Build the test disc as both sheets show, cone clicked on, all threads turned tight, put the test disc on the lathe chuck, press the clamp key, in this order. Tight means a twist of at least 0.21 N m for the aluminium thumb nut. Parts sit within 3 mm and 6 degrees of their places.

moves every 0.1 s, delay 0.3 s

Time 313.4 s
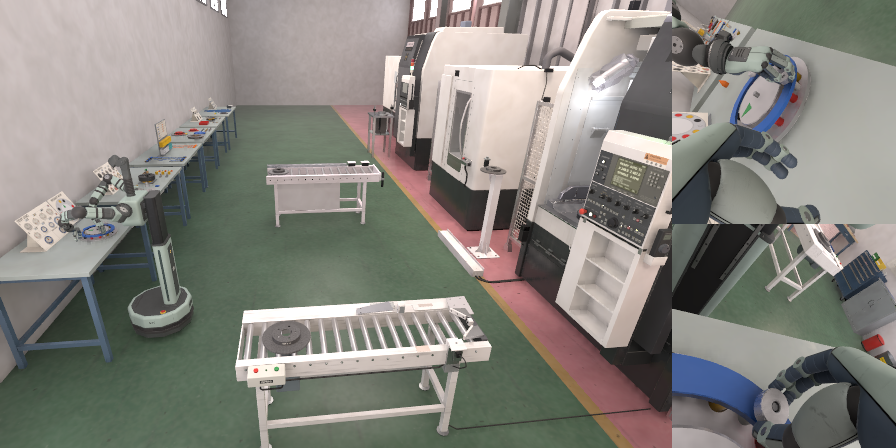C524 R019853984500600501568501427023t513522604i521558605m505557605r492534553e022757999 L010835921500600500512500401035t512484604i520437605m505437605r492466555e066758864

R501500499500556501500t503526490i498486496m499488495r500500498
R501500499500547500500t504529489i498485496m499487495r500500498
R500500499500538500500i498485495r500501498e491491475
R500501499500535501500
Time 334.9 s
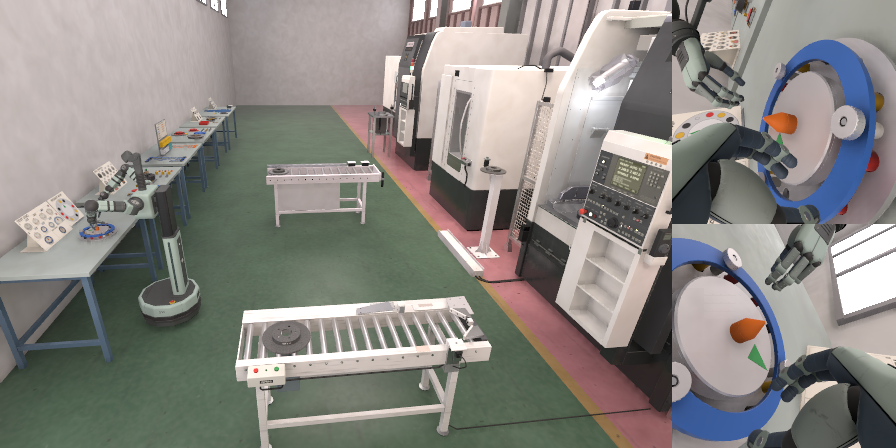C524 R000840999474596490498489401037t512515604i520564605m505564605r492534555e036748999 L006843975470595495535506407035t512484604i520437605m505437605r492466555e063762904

R502506500501488503500
R502502500500496501500
hold
hold
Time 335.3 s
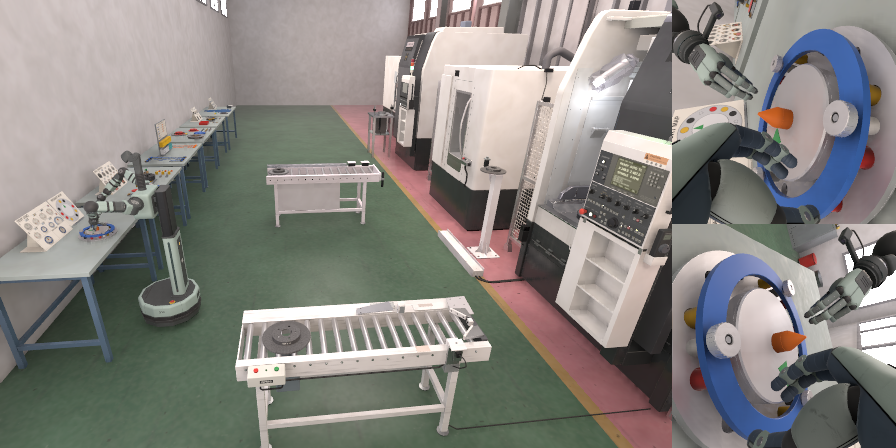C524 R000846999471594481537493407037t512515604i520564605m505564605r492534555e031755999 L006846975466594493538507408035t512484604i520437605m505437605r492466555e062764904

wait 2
R501499499 L501500501
hold
L500499501
hold
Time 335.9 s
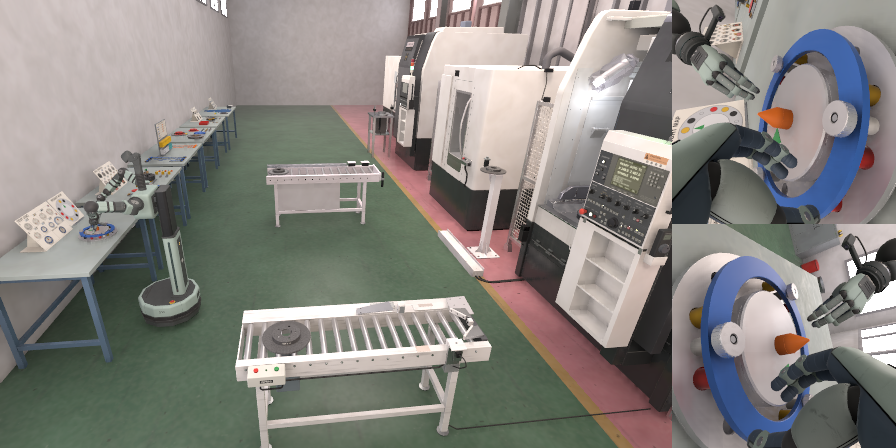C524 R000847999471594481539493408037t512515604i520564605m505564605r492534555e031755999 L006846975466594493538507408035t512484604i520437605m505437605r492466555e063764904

hold
hold
R501506500t500501500i500499500 L502505501
R500512499t501506500i499497500m500498500r500500499 L503511501
